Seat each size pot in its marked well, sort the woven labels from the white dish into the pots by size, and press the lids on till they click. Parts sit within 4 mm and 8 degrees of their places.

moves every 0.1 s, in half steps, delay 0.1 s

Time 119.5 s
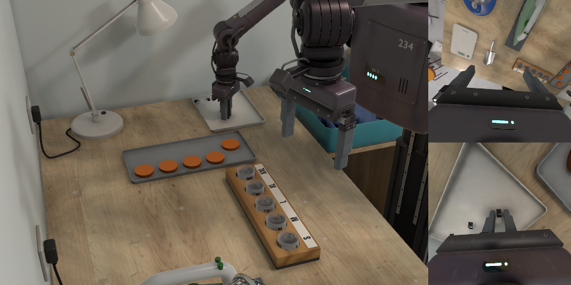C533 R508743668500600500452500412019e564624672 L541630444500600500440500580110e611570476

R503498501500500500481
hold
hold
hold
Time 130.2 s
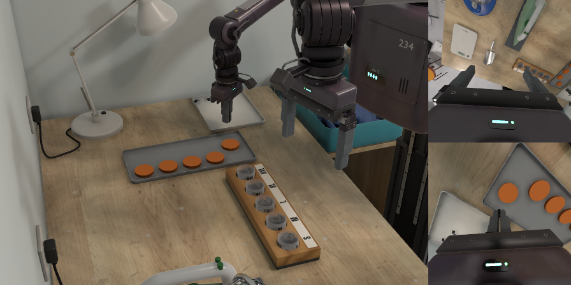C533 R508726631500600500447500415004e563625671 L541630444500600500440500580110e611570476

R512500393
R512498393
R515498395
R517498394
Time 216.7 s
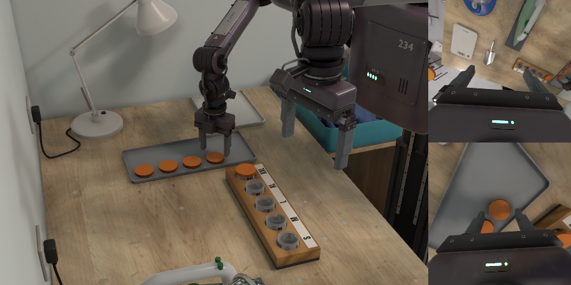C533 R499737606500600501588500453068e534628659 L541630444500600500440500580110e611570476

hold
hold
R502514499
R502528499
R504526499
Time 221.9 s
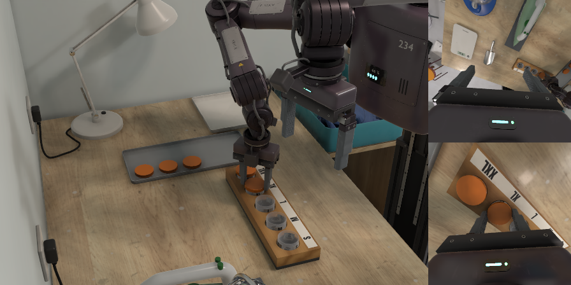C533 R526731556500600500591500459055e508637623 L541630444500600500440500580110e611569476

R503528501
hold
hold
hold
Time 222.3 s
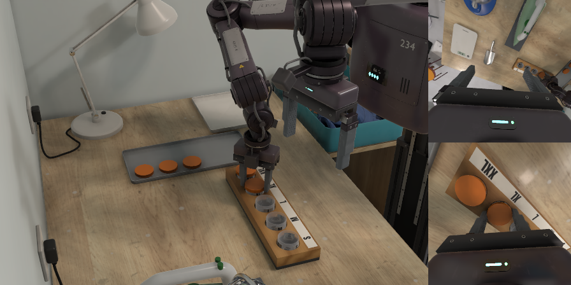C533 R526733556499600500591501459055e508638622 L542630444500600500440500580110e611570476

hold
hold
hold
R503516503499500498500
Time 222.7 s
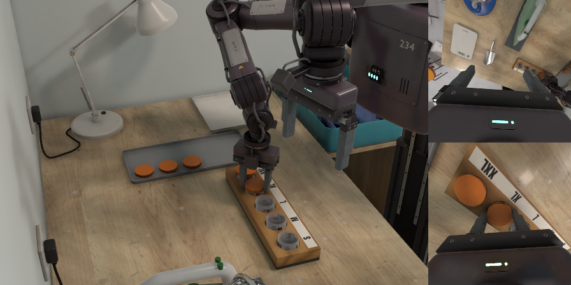C533 R526733556499600500591501459055e508638622 L541630444500600500440500580110e611570476

hold
R504510501
R504502501500500500510
R504500501
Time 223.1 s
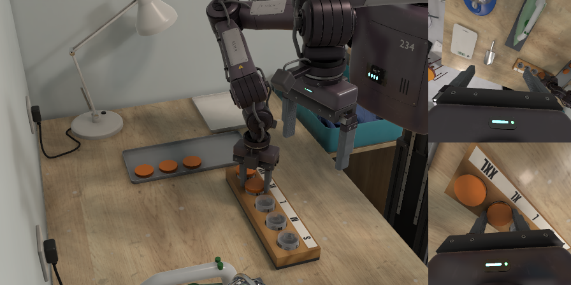C533 R526733556499600500591500459055e508638622 L541630444500600500440500580110e611570476

hold
hold
hold
R503500501
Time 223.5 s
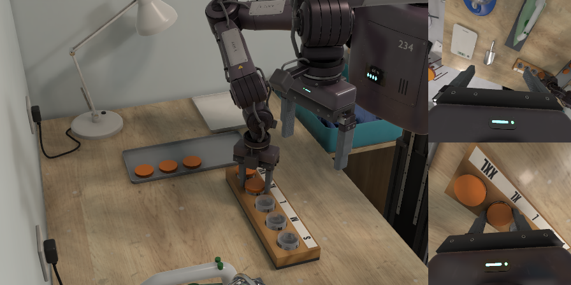C533 R526733556500600500591500459065e508638623 L541630444500600500440500580110e611570476

R503498501
R502484499
R502466499
R493464511
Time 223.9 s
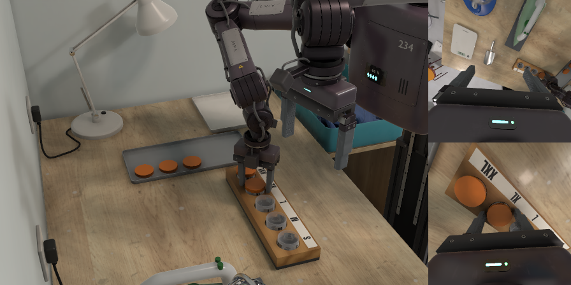C533 R526732556500600500591500459065e508637623 L541630444500600500440500580110e611570476

R480472523500500500503
R461482542
R441492560
R429498573
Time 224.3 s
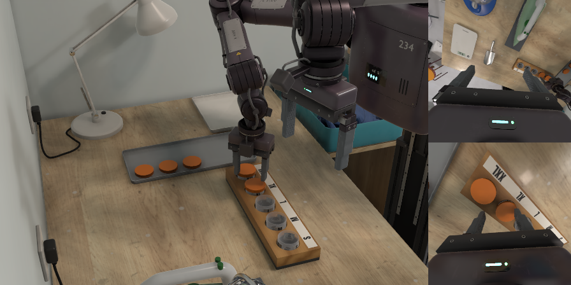C533 R521726561500600500591500459065e511634631 L541630444500600500440500580110e611569476

R425498576
R425498576
R427500573
R427500573
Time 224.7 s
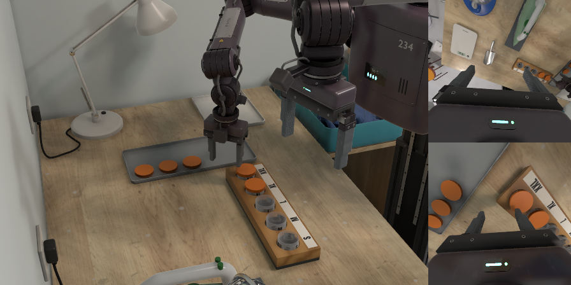C533 R504725578500600499591500459068e520632646 L541630444500600500440500580110e611570476

R425498576
R431506572
R439518565
R458534545
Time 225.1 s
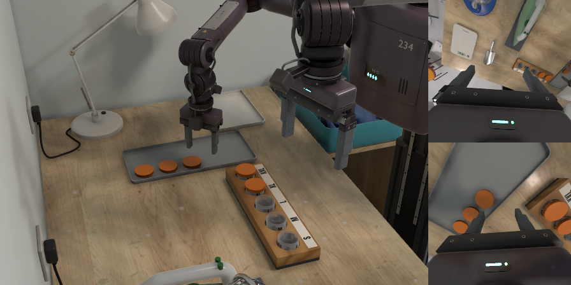C533 R488726594500600499591500459068e526630652 L541630444500600500440500580110e611570476

R481546521
R497542505
R502526499
R502512499
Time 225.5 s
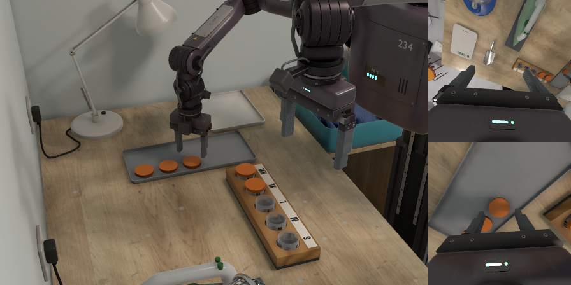C533 R482735600500600499591500459068e525632651 L541630444500600500440500580110e611570476

hold
hold
hold
hold
R504512499
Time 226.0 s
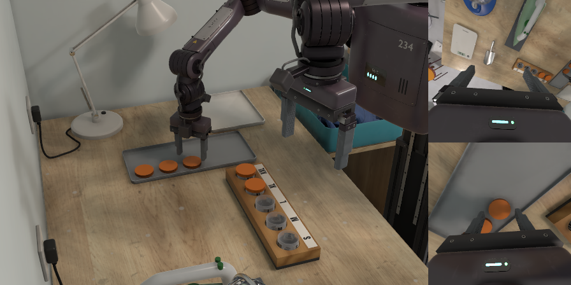C533 R482737601500600500591500459068e525632650 L541630444500600500440500580110e611570476

R504526499502500499500e485502486
R503526501e481502481
R500516500
R502508499
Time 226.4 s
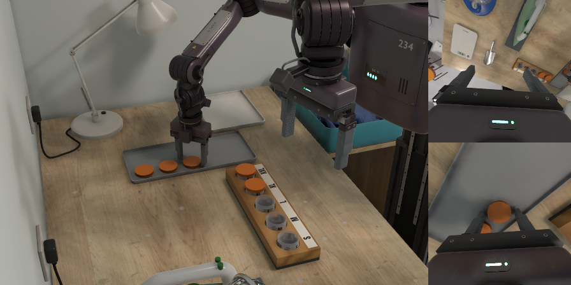C533 R482741600500600500591500459068e523632648 L541630444500600500440500580110e611569476

hold
R504498501
R504498501500500500478
hold
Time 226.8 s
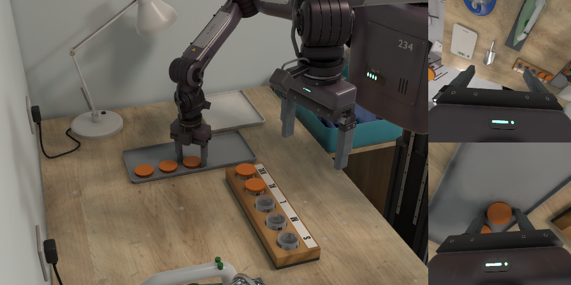C533 R482743600500600500591500459068e522633648 L541630444500600500440500580110e611569476

hold
hold
hold
hold
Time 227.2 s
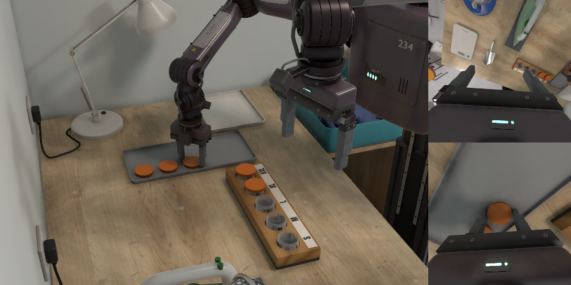C533 R482743600500600500591500459055e522633648 L541630444500600500440500580110e611569476

hold
hold
R502476499
R502452499
R504432499
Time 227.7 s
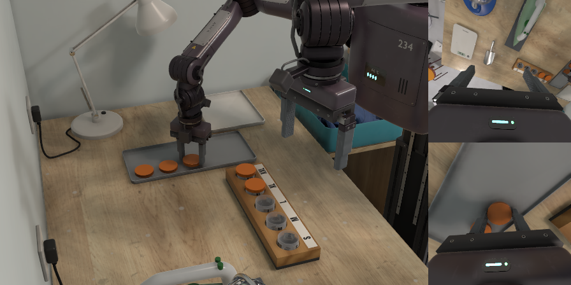C533 R482739600500600500591500459055e523632648 L541630444500600500440500580110e611570476

R508426493
R526440471500500500500
R544460446
R559480427
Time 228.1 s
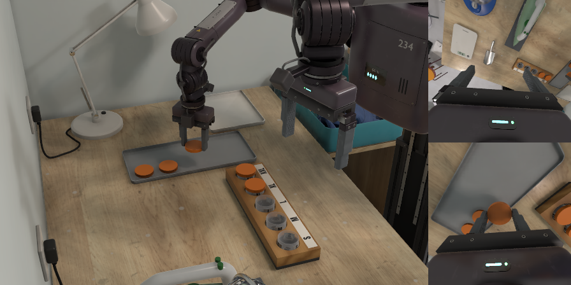C533 R485726596500600500591500459055e526630652 L541630444500600500440500580110e611569476

R568494418
R572498414
R573498414
R572500416e455506437
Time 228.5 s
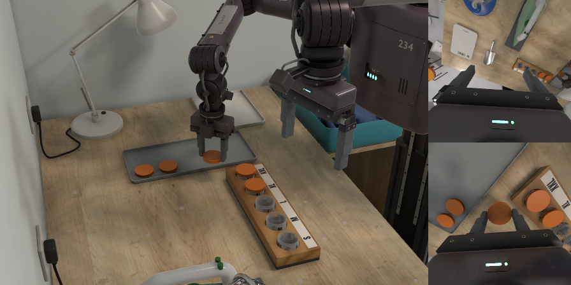C533 R500724578500600500591500459055e520631646 L541630444500600500440500580110e611570476

R572498414e454506427
R572498414e455510418
R573498414e457504409
R572498414e459492398
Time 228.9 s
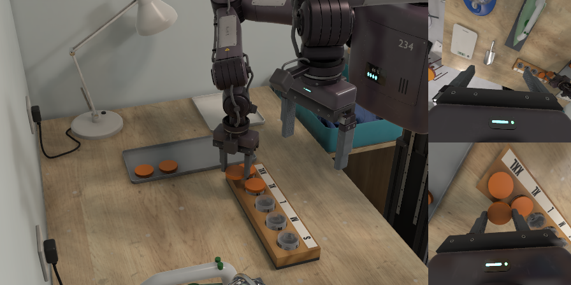C533 R515725560500600501591500459055e511633631 L541630444500600500440500580110e611569476

R568498418e465478389
R561502428e478486396
R549504443e487490414
R533506464e493492445
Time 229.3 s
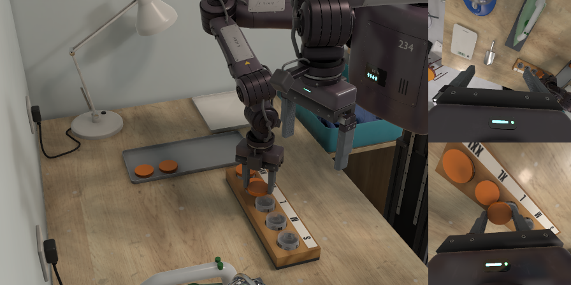C533 R529725543500600501591500459055e504630608 L541630444500600500440500580110e611570476

R516508484e499494469
R506506494
hold
hold
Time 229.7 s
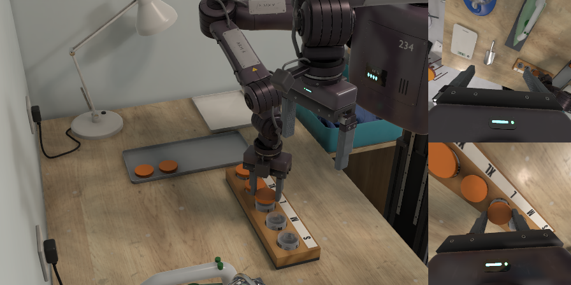C533 R532727539500600500591500459055e503629600 L541630444500600500440500580110e611569476

hold
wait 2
R501498504
hold
hold
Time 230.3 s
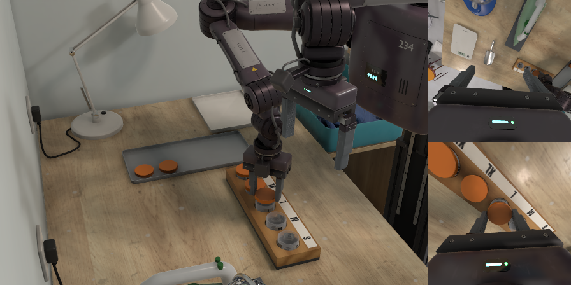C533 R532727539500600500591500459055e503629600 L541630444500600500440500580110e611569476

hold
R500512500
R500522500
R503520501
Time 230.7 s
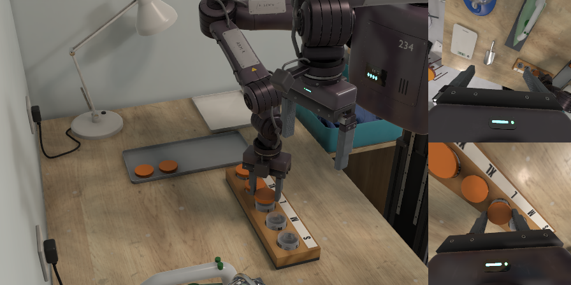C533 R531728539500600500591500459055e503629600 L541630444500600500440500580110e611569476

R503514501
hold
hold
R502500499
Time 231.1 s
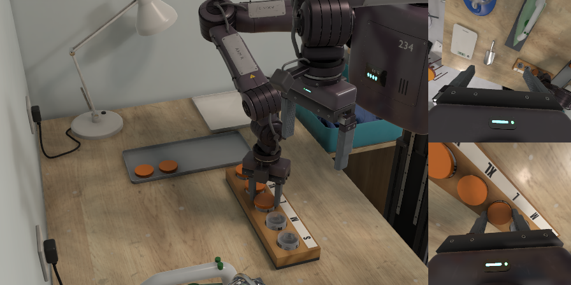C533 R531731539500600500591500459055e503631600 L541630444500600500440500580110e611569476

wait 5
R503506501
R503514501
R503522501
R503526501
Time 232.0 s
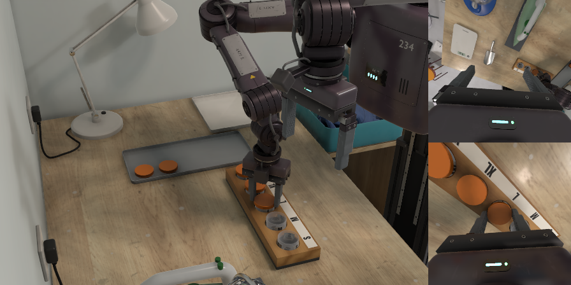C533 R531731539500600500591500459055e503631599 L541630444500600500440500580110e611569476

R501528502500500500500
hold
hold
hold
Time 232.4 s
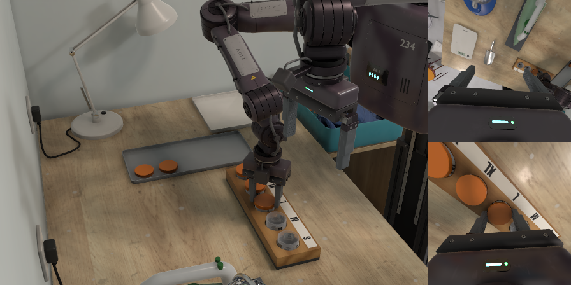C533 R531732539499600500591501460055e503632599 L542630444499600500440500580110e611570476

R503512503
R503502503500500500510
R503500503
hold
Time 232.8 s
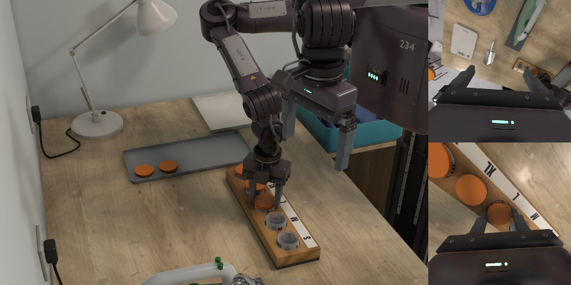C533 R531732539500600500591500460055e503632599 L541630444500600500440500580110e611570476

hold
hold
hold
R502496499
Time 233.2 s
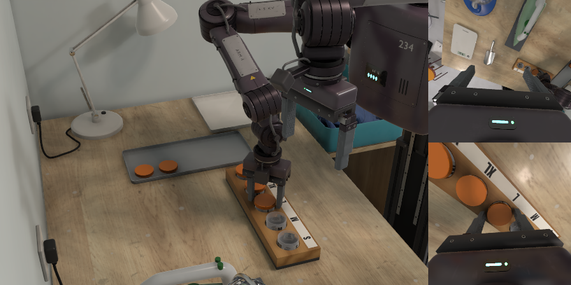C533 R531732539500600500591500460065e503632600 L541630444500600500440500580110e611569476

R502484499
R499470503
R489468512
R476476522500502500503
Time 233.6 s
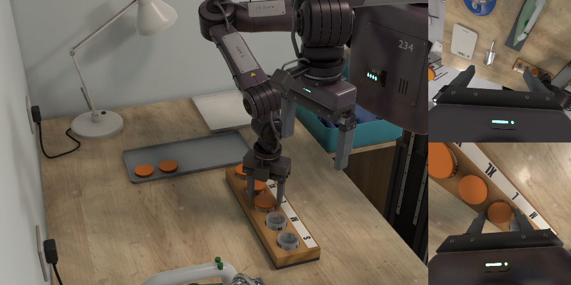C533 R531729539500600500592500460065e503630600 L541630444500600500440500580110e611569476

R456488541500514500500
R437496553500528500500
R428498563500542500500e515494575
R426498565500552500500e521494573
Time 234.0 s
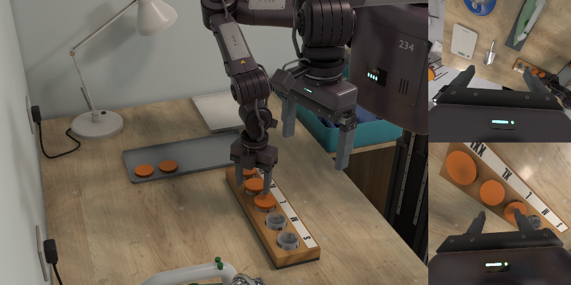C533 R522726547500600500587500450065e505628613 L541630444500600500440500580110e611569476

R428498563500556500500e521500567
R428500563500558500500e522502558
R428500563500558500500
R428500563501556502500
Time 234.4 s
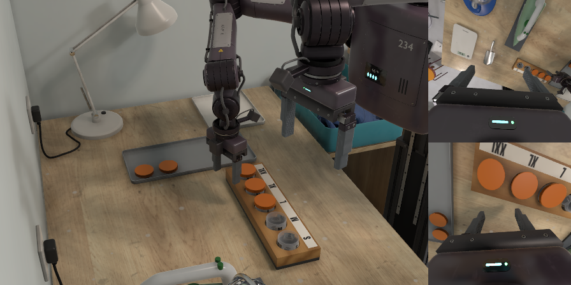C533 R505726561500600500559499419068e510628629 L541630444500600500440500580110e611569476

R428498563503556501500
R428498563502558499500
R427498561500558500500
R428498563501556502500
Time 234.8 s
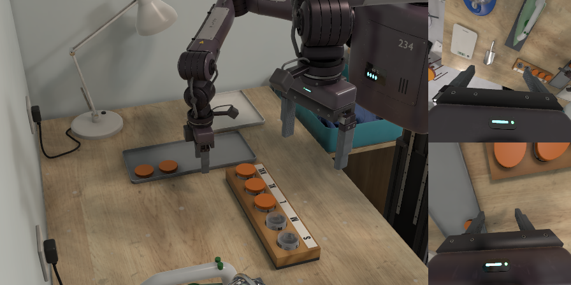C533 R488726575501600500519500402068e515628638 L541630444500600500440500580110e611569475

R428498563501556502500
R429502560501556502500
R439514553500558500500
R452526540500556500500e488502483
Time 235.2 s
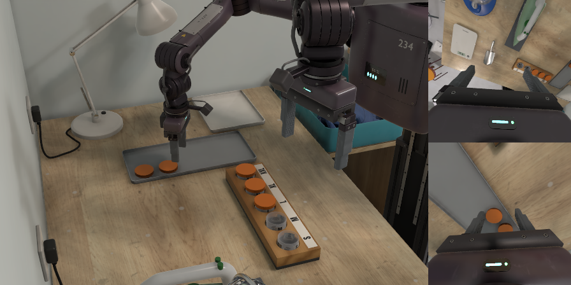C533 R472726589500600500475500403068e517629641 L541630444500600500440500580110e611569475

R472538524501546502500
R492542509501532502500
R503532501501518502500
R504518499
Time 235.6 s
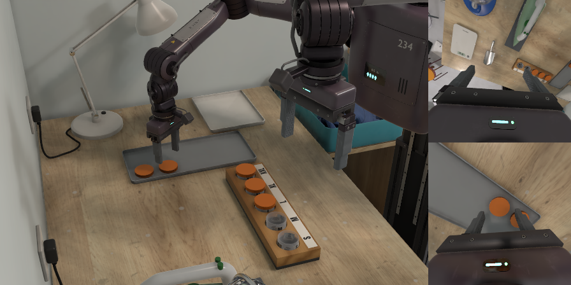C533 R464734595501600500443500418068e515631638 L541630444500600500440500580110e611569475

R502506499
hold
hold
hold
